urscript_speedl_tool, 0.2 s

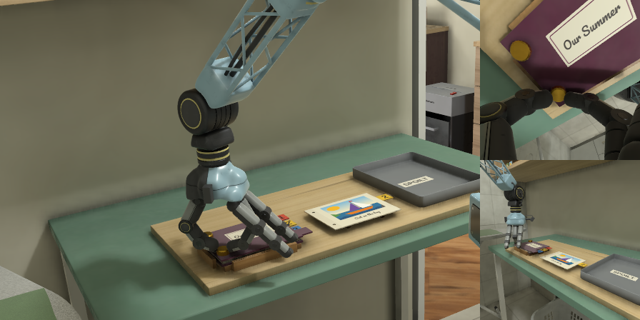R -76 519 1058, 1 100 0, 97 -1 -23, 15, tips 0 -23 158, 30 126 156, 0 16 161, -30 126 156. Camera 574, -3 31 95, 100 9 0

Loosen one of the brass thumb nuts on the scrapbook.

speedl(in_tool([-0.001, 0.004, 0.000, -0.01, 0.00, -1.80]), a=5)
rq_move(255)
set_thumb([0.000, 0.000, 0.000])
set_index([0.000, 0.000, 0.000])
set_middle([0.000, 0.000, 0.000])
set_ring([0.000, 0.000, 0.000])
